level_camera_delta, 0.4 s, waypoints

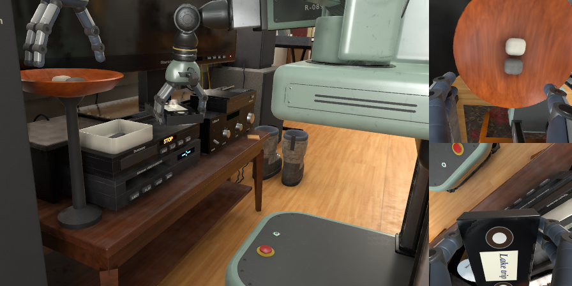R -79 212 883, -5 99 9, -88 0 -47, 97, tips 0 -59 146, 12 55 147, -12 55 147. L -267 52 656, 0 100 0, 46 0 89, 126, tips 0 75 145, 12 -74 147, -12 -74 147. Camera 417, 1 30 95, 100 -4 0

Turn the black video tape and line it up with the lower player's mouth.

R503511418500558501486t500526500i500478500m500478500 L500500500500500500500
